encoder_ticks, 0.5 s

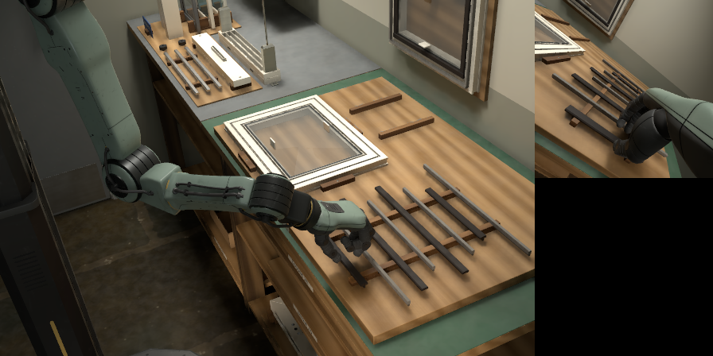R joints 53 6 98 36 -76 -55, 485 -310 73, 14 1 -99, 99 3 14, 23, tips 19 35 149, 31 77 150, 8 77 150, -14 48 80. Torso joints 779. Base. Camera 39 -1225 979, 25 78 -57, 92 -37 -10
2650,2111,3159,2461,1180,1427,23,19,35,149,31,77,150,8,77,150,-14,48,80,779,0,0,2048

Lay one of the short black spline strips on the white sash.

2647,2109,3147,2458,1192,1419,24,19,35,149,31,77,150,8,77,150,-14,48,79,779,0,0,2048
